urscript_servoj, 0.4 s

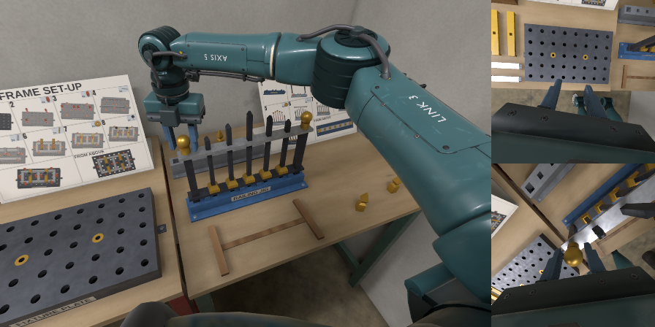R joints 99 11 -98 63 -79 88 77, 557 -45 243, 0 1 -100, -44 -90 -1, 42. L joints 138 71 -117 130 -81 82 47, 386 268 332, 34 -6 -94, -17 -99 0, 43. Torso joints 414. Base. Head -21 42. Camera 107 -29 569, 69 -26 -67, -35 -94 0
servoj([1.7308, 0.1929, -1.7114, 1.1036, -1.3780, 1.5379, 1.3508]) # right
rq_move(159) # right
servoj([2.4126, 1.2456, -2.0400, 2.2673, -1.4191, 1.4281, 0.8156]) # left
rq_move(156) # left
set_torso([0.414])
set_base([0.000, 0.000, 0.0000])
set_head([-0.3615, 0.7337])

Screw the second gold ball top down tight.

servoj([1.7058, 0.1963, -1.6653, 1.1027, -1.4161, 1.5631, 0.4500]) # right
